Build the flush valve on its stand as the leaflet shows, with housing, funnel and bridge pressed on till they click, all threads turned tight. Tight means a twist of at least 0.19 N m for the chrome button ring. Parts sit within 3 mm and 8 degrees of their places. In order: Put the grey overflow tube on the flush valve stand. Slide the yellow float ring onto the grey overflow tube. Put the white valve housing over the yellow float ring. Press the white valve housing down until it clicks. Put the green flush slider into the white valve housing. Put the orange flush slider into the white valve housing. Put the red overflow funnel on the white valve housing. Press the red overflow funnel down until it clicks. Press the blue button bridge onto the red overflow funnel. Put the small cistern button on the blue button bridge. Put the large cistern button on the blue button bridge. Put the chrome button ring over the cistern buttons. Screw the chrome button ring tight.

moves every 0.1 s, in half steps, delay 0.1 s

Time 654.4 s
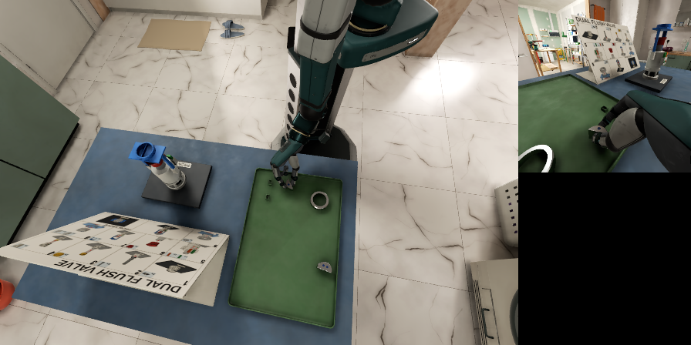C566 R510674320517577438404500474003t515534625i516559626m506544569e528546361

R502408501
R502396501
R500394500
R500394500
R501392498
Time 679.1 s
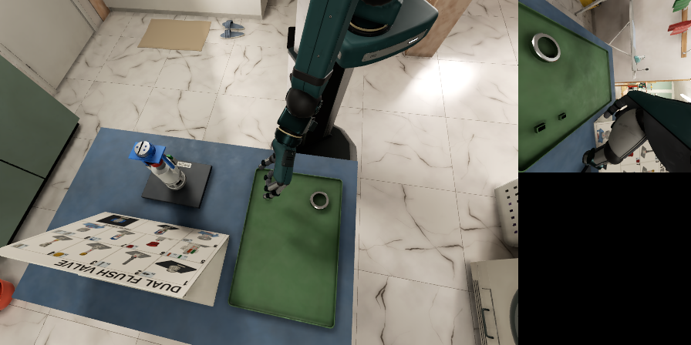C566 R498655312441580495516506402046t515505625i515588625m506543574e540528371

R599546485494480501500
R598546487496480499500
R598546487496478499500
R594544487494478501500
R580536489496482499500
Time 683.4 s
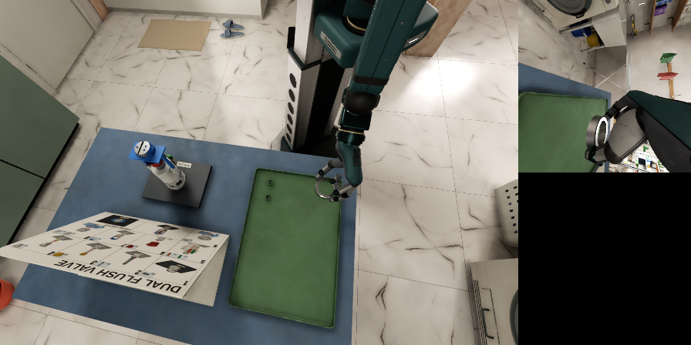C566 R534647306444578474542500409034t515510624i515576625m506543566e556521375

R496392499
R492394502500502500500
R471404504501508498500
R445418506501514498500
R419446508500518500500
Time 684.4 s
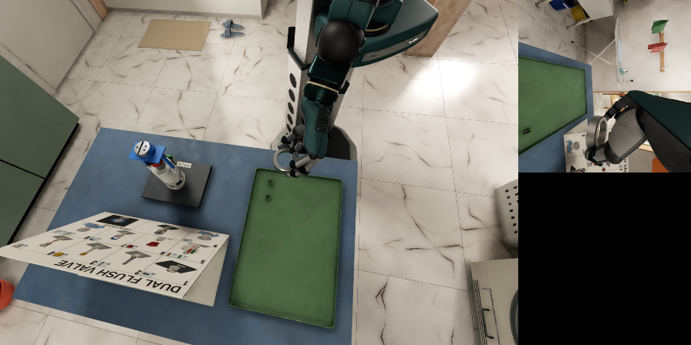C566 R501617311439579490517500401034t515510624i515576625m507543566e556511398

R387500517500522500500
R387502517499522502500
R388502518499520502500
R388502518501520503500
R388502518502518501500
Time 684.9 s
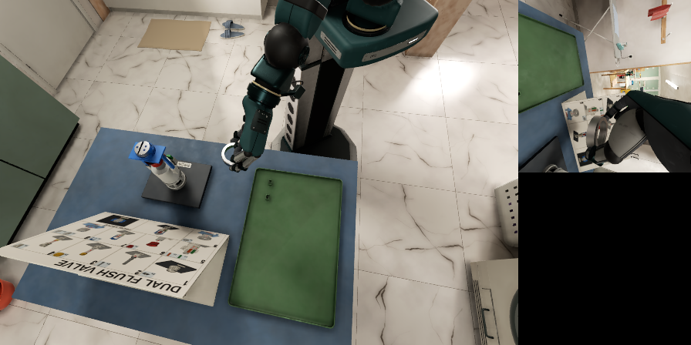C566 R472617316439579502497500400034t515510624i515576625m507543566e545515394

R388502518500518500500
R388502518499518502500
R388500518499516502500
R388500518501514503500
R389502517501514503500
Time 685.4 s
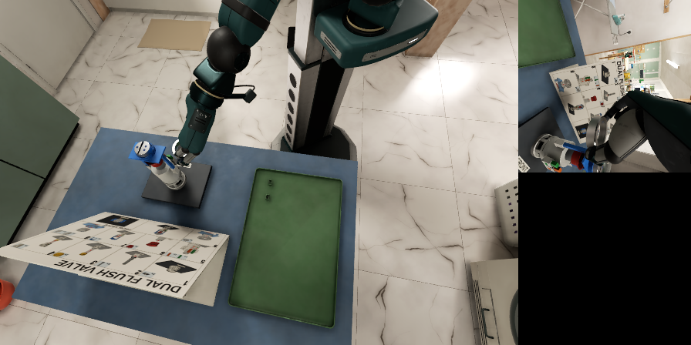C566 R442617320440579512482500402034t515510624i515576625m507543566e531522390

R392504516499514502500
R399506516499512502500
R421510514499510502500
R448514508
R475510505
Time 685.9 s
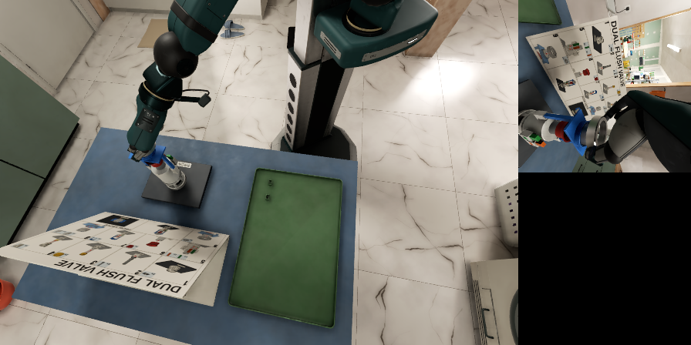C566 R420619324441579517472500404034t515510624i515576625m507543566e519531387

R493504503500500500500
R499502502500500500500
hold
Rt501506500m500501500
hold
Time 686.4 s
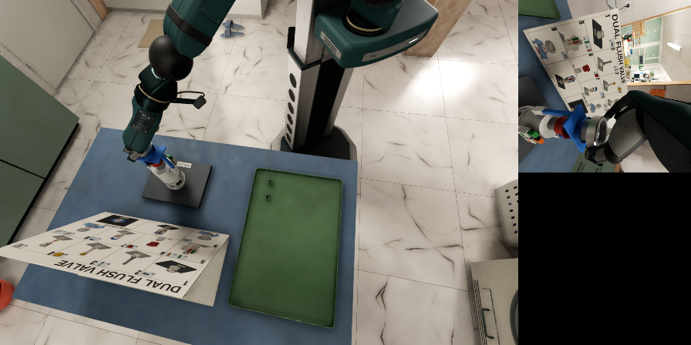C566 R419619324441579518472500404034t515510624i515576625m506544566e518532387

R502504501
R502510501
R500514500499500502500
R500516500
R500516500
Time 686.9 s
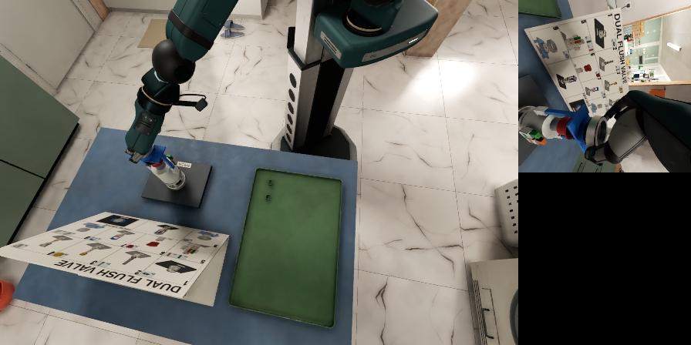C566 R419622324440578517472499404035t516510624i515576625m506544566e518533386

R500516500
R500512500
hold
hold
R499500502496510485500
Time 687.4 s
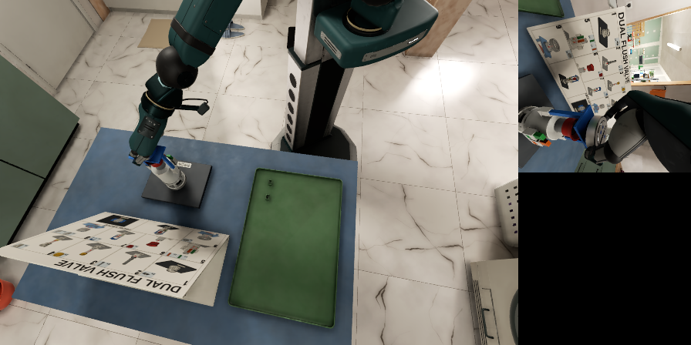C566 R419625324440578517472499404035t516510624i515576625m506544566e517534386

R496498502490522472500
R492498502484534463500t501505500i500495500
R491498503481542460500m500500501
R491498503475550459500
R491498506469560460500t501504500
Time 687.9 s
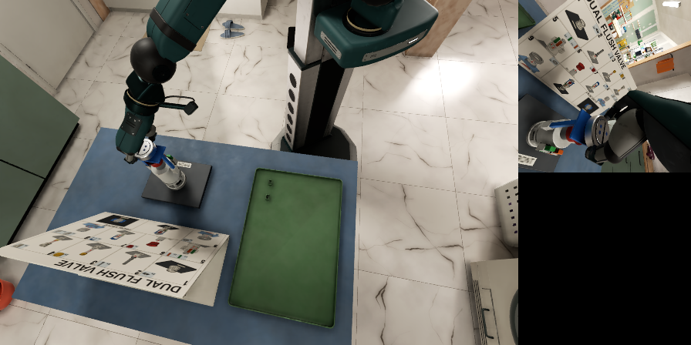C566 R418625325476595517441500419034t515511625i515577626m506544567e513538385

R493500507464566464500
R493500510459572467500
R495500511453574473500
R498502511450572481500
R499504512449566487500
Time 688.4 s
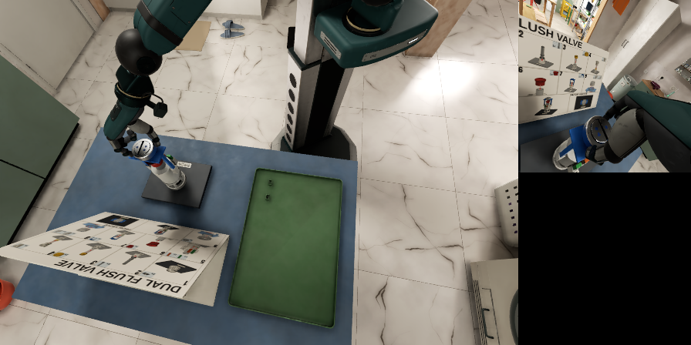C566 R418625326505598481404499472035t515511625i515577626m506544567e512538388

R502504511445560492500
R505504511446552497500
R505506511450544502500
R504506508456532504500
R504506505462524506500
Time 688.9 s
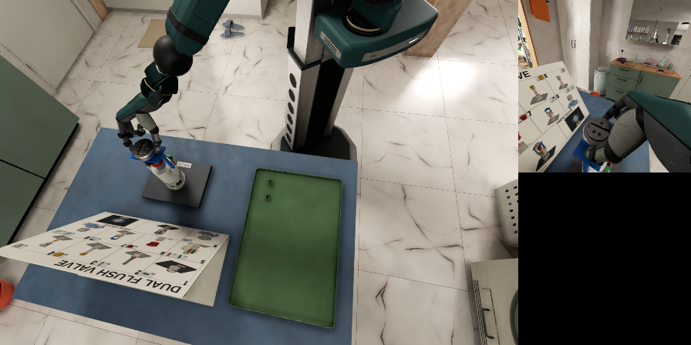C566 R418625327489579439402500517035t515511625i515577626m506544567e514533391

R502504504478514504500
hold
hold
R498496496519488496500t501503500i500496499
R496492492541474494500t500501500i500499500
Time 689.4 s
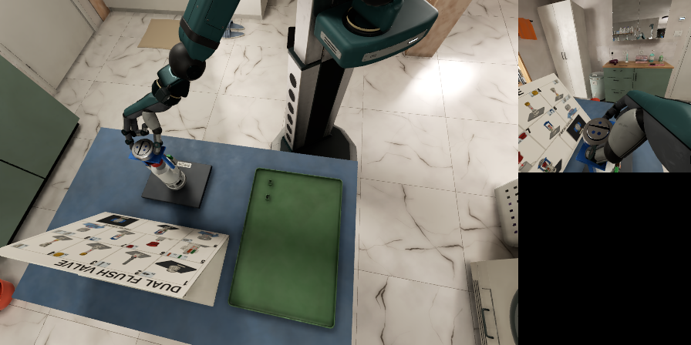C566 R418625327487576436402500520035t515511625i515577626m506544567e514533391

R495490489552462494500t499499500i500501500
R495492489559450499500t499497500i500503500
R498494489563436507500t500495500i501505500
R499494487563424514500t500494500i501509500m500499503
R502498487560418522500t500498500i500507500m500499505
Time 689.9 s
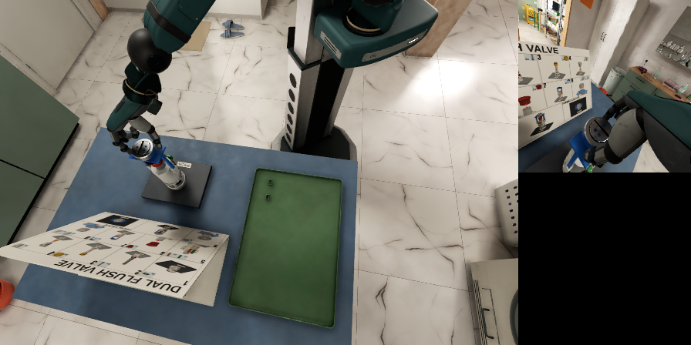C566 R418624326504599485405499468042t515506625i515583626m506544568e512538387

R506498487556414531500t500502500i500503500m500500505
R511500491551414539500m500500504
R513500492543420546500t500504500i500496500
R512504496536430551500t500504500
R513506499529442554500i500496500
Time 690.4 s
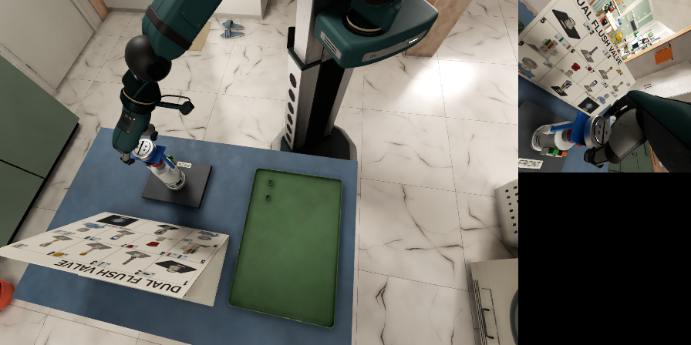C566 R419624325463591519454499411039t515509625i515583626m506543574e515536385

R512504501521454551500t500503500i500495500
R509504501513470541500t500503500
R502502501503494507500t500503500i500495500
R493498500492518473500t500503500i500499500
R488496499481538453500t500502500i500496500
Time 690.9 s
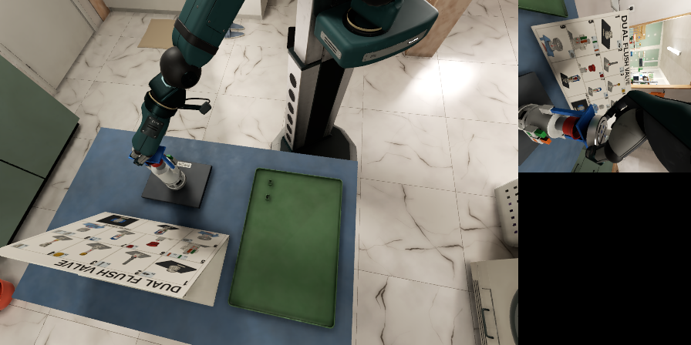C566 R419625325444581518469500405034t515512625i515579626m506543574e517534386

R489494502476552447500m500500497
R489494502467566446500t501504500i500495500
R489496505459576450500i500495499m500500497
R490498508453582458500m500500497
R492500512446586466500t502505499
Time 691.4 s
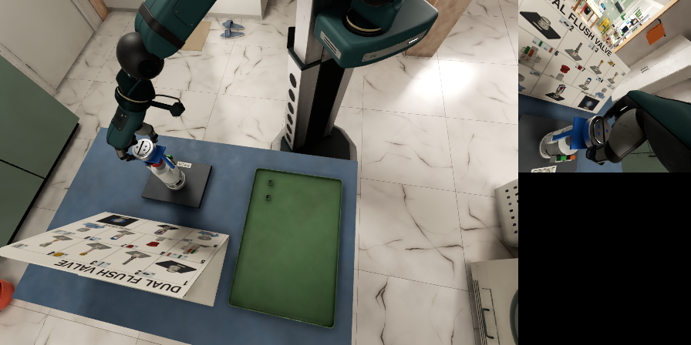C566 R418624325496600504419499442034t514512625i515578625m506543570e511539386

R497500512440586474500
R500502514438580482500t502505500
R503504514436570490500
R504504512438558499500
R505506511443544505500
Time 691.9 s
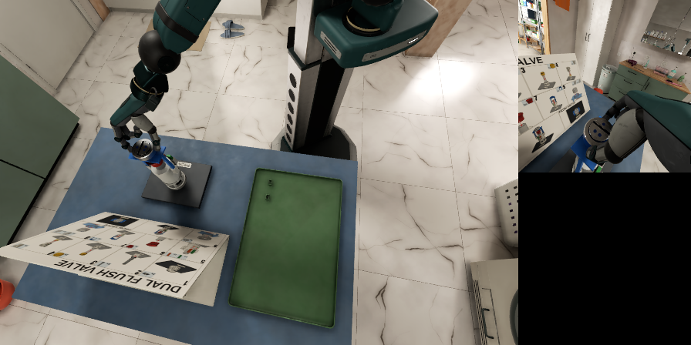C566 R418625326495586449400499508034t514512625i515578625m506543569e514534390

R503506507457530507500
R500502500493506500500
R496498495528482495500t501504500i500497500
R494494491551462496500t500501500i500499500
R495494489560448500500t499499500i500501500
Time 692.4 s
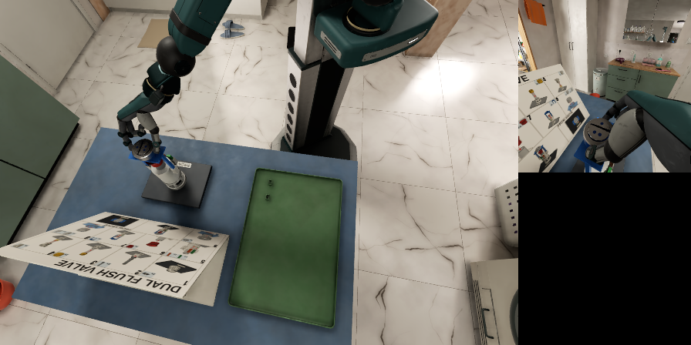C566 R418625326496587451400499506035t515511625i514578625m506543569e514534390

R496496488564436505500t499497500i500504500
R499496487564426512500t499495500i500506500
R503496488560418522500i500507500m500500503
R508498488556414531500t500499500m500500504
R511500491550414541500m500500504
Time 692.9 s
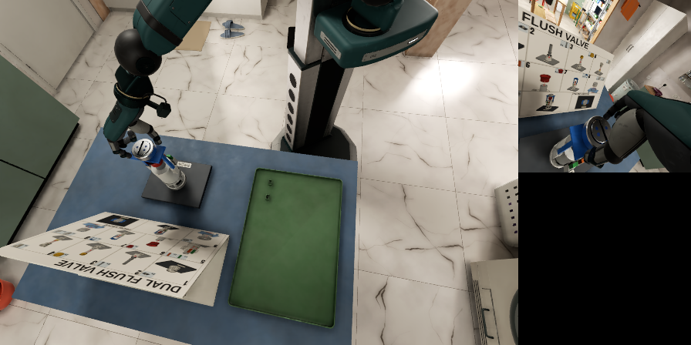C566 R418624325495600506421499439043t514506625i514585625m506543571e511539386

R512502493543420546500t501504499i501494500m500500503
R512504496536430551500t501504500i501494500
R511504498529442554500t500504500
R512504501521456551500t500505500i500495500
R509504501513470541500t500504500i500495500
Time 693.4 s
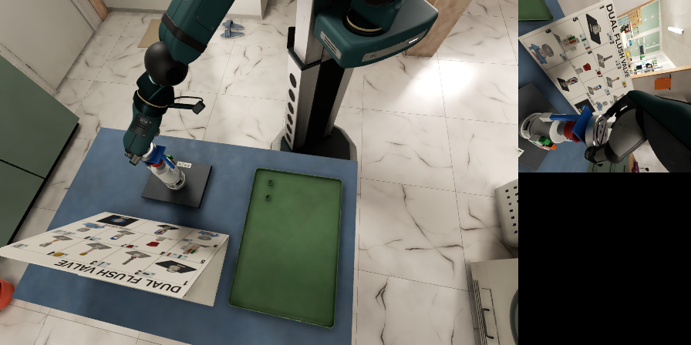C566 R419624325442580518470500405035t515511624i515580625m506543574e517534386

R502502501503494507500t500499500i499500500
R496498499492518473500t500502500i501497500m500500499
R490496500483538454500i501496500m500500497
R487496501476552447500t500504500
R488496504467566446500i500495500m500500497
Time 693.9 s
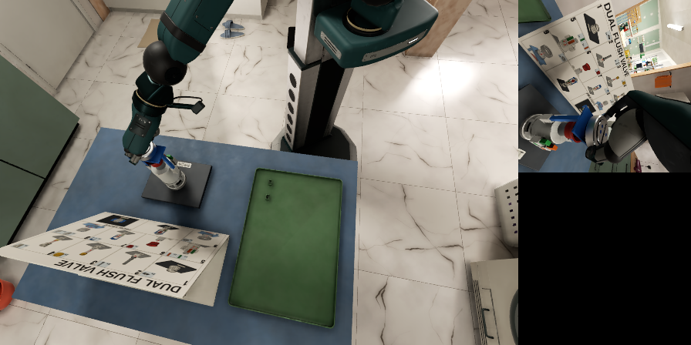C566 R419624325464592519452499412034t515512624i516579625m506543572e514536385

R488498507459576450500t501504500m500500497
R490498508452584457500
R493498510447588464500
R497500512442584475500
R500502514436580483500
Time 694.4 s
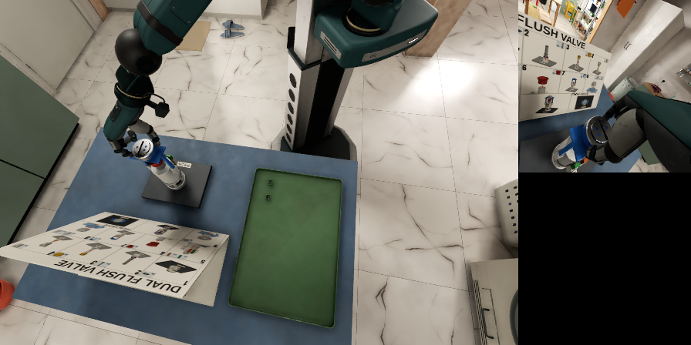C566 R418624326504598482404499471034t514511625i515578626m506543569e512537388

R503504514436570490500
R504506512438558499500
R503506509444544503500
R503504507458530505500
R500500500492506502500
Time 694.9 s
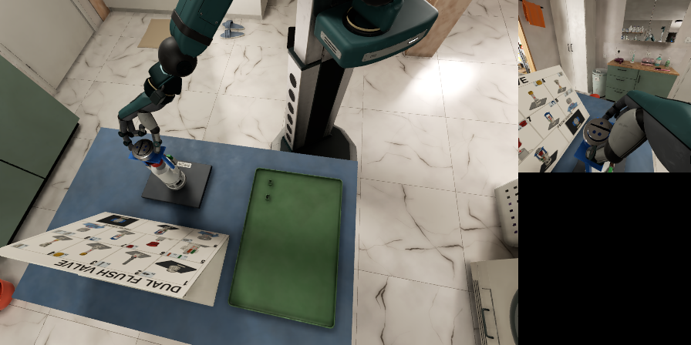C566 R418625327487576436402500520035t514511625i515578626m506543569e515533391

R496498495527482496500t502503500i500497500
R494496491551462496500t501501500i500499500
R495494489562448498500t499499500i500501500
R498494489564436505500t498497500i500504500
R499494487563426511500t498495500i500506500
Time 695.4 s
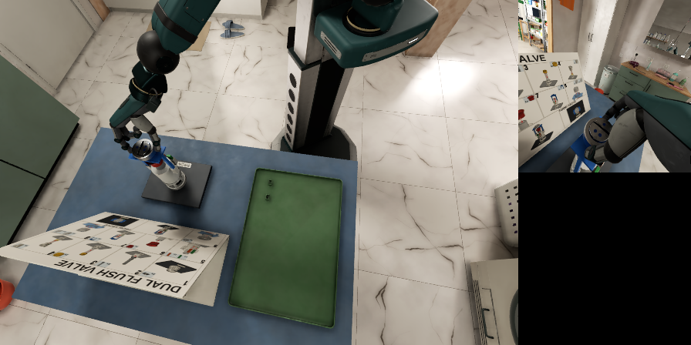C566 R418625326504596473402499482037t515509625i515579626m506543569e512536388

R503498488560418522500i500507500m500500503
R506500487556412531500t500499500m500500504
R510500490550414541500t501501500m500500504
R512500493542420548500t501504500i500497500m500500503
R514502497537430552500t501504500
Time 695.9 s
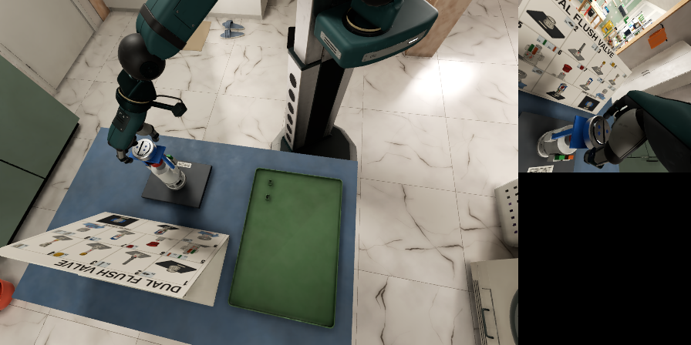C566 R418624325474595517443499418042t515508625i515585626m506543573e513537385

R513506499529442554500t500504500
R510506500521456551500t500503500i500496500
R509504501517468543500t500503500i500496500
R506502502509482526500t500503500i500496500
Rt500503500i500495500
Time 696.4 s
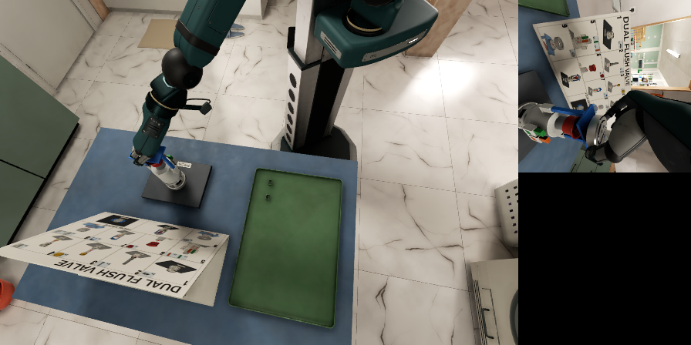C566 R419625325432572516478500403035t515512625i515580626m506543574e518533386

Rt500499500i500498500
Rt500503499i501496499m500500498
R500500500499502497500m500500497
R497498501495512482500t500505500i501496500m500500497
R493496500488526465500i500496500m500500497
R491496499481540453500i500495500
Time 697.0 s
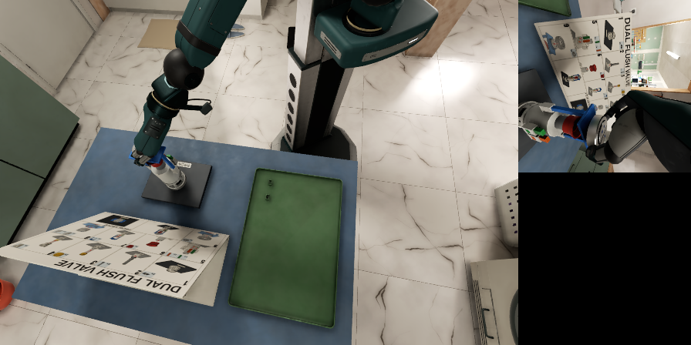C566 R419625325440578517472500404034t515512624i516579625m506543571e517534386

R488496499476552447500m500501498
R486496503468564447500
R488498507461576451500
R492498509452584457500
R493500510447586464500
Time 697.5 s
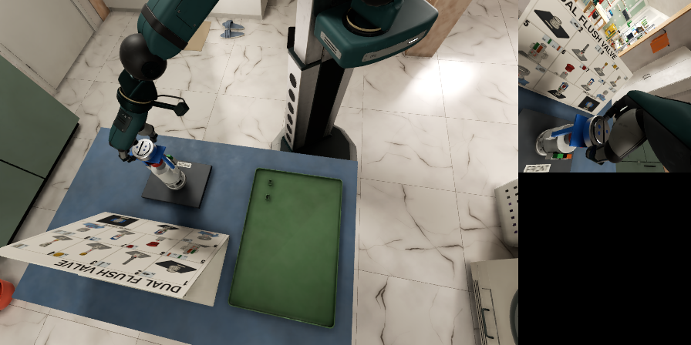C566 R418624325492599508424499435034t514512625i515578626m506544569e511539386

R497502512440586474500
R500502514438580482500t503504500
R503504514436570490500
R502506511438558499500
R503506509443544505500
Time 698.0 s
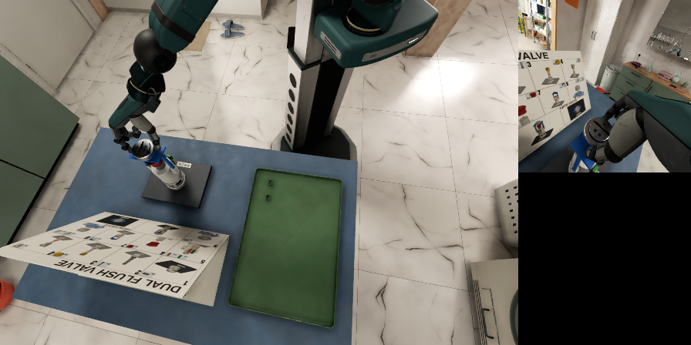C566 R418625326498588453400499504034t515512625i515578626m506544569e514534390

R503504507458530505500
R500500500493506500500
R496496495527482496500t501504500i500498500
R494494491551462496500t500501500i500499500
R495494489562448498500t499499500i500501500
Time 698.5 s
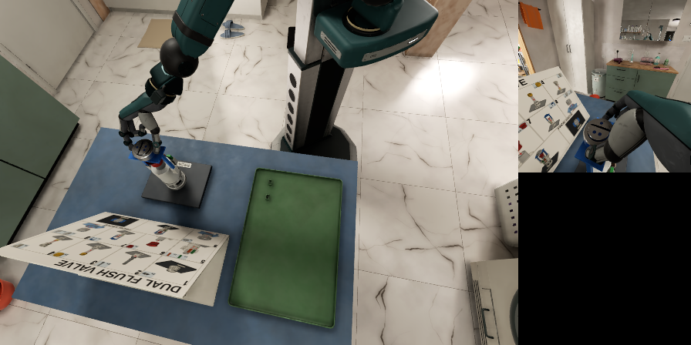C566 R418625326493584446401499511035t516511625i515578626m506544569e514534390

R496496488564436505500t499497500i500504500
R499496487563426514500t499495500i500506500
R503498488560418522500t499495500i500507500m500500503
R508498488556414531500t500498500m500499504
R511500491550414541500t500501500m500499504
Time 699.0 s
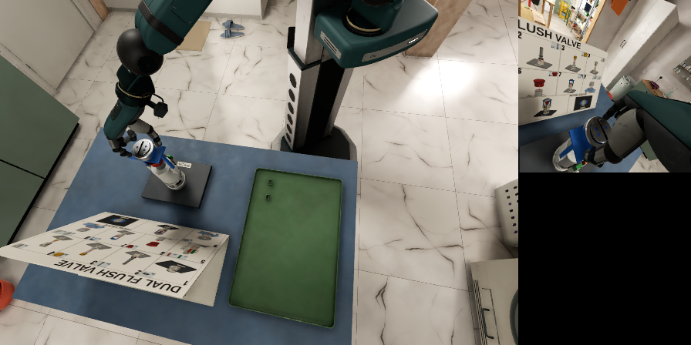C566 R418625325498600501416499446044t515506625i515585626m506544570e511539386

R512500493545420548500t500503500i500496500m500500503
R512504496536430551500t500503500i500496500
R514506497529442554500t500503500i500496500
R512504501521454551500i500495500
R508504503513470541500t500502500
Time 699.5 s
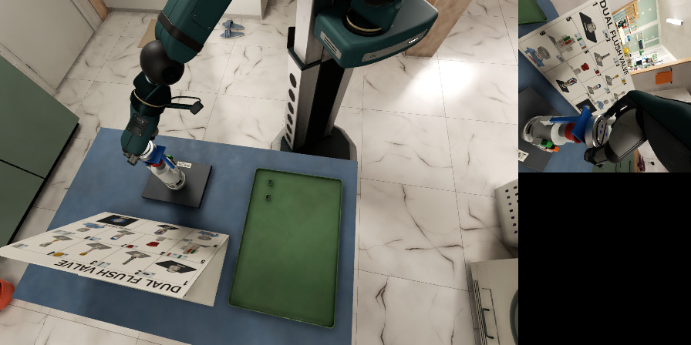C566 R419625325446582518467499406039t515509625i515582626m506544574e517533386

R500502500503494507500t500502500i500495500
R494498498492518473500t500503500i501500500
R490496500481538453500t500503500
R489494502476552447500t501500500i500497500
R488494504467566446500t501502499i500493499m500500498
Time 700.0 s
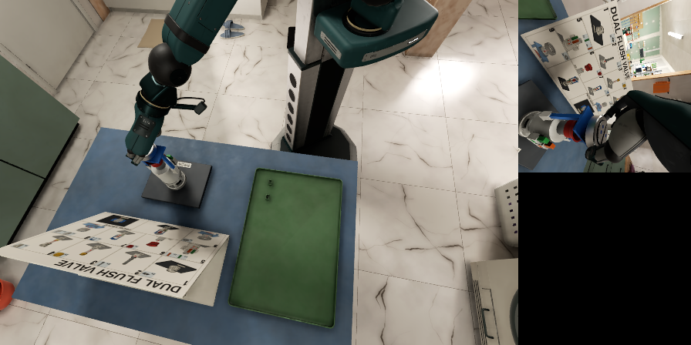C566 R419625325459589519457499410036t514511625i516580626m506544574e514536385

R489496505459576450500i500494499m500500497
R490498508452582457500t500504500m500500497
R492498512447586464500i500496500m500500497
R498500513441584472500m500500497
R501502513438580482500t501504500
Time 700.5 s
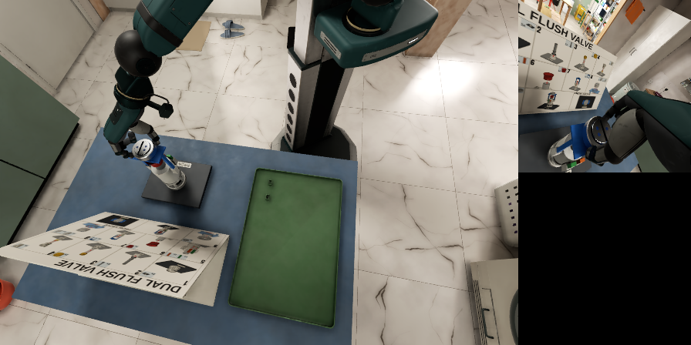C566 R418625325504599488407499464035t514511624i515577625m506544570e512537387

R503504514435570492500
R504506512438558499500
R505506511444544503500
R504506508458530505500
R501502503492506502500
